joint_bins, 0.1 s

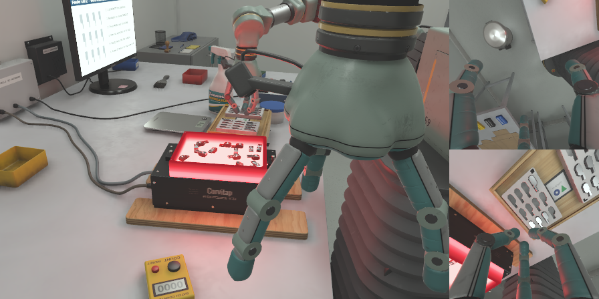R joints 120 59 -123 105 -107 95 -1, 465 -360 162, 1 -2 -100, -97 -23 0, 18, tips 0 -17 147, 15 9 147, -15 8 147. L joints 136 65 -110 104 -117 135 -101, 399 389 326, 0 0 -100, 0 -100 0, 142, tips 0 82 147, 71 -41 147, -71 -41 147. Torso joints 310. Base. Camera 477 626 517, 4 -89 -45, -100 -5 2

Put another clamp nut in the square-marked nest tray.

129 121 126 131 132 123 102 33 128 128 128 128 128 128 128 128 128 128 128 128 128 128 128 128 255 128 128 128 128 128 128 128 128 128 129 128 128 128
